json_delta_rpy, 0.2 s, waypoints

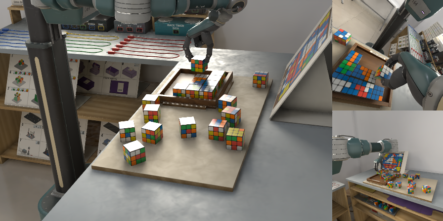R 498 -16 115, -1 -1 -100, -99 10 0, 38, tips 15 20 124, 24 73 125, 6 73 126, -10 42 56, -22 42 51. Base. Camera 942 -1361 657, -35 82 -46, 93 36 -6

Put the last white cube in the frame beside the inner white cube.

{"arm": {"position": {"x": -6.1, "y": 14.2, "z": -1.4}, "rotation": {"roll": 0.1, "pitch": 0.0, "yaw": 6.5}, "grip": 0.24, "thumb": {"thumb_x": 0.6, "thumb_y": 12.0, "thumb_z": -2.0}, "index": {"index_x": -0.1, "index_y": -6.3, "index_z": -1.1}, "middle": {"middle_x": -0.6, "middle_y": -6.3, "middle_z": -2.3}, "ring": {"ring_x": -0.5, "ring_y": -0.5, "ring_z": 0.7}, "little": {"little_x": 0.7, "little_y": -0.8, "little_z": 0.3}}, "base": {"forward": 0.0, "left": -0.2, "turn_left": 0.0}}
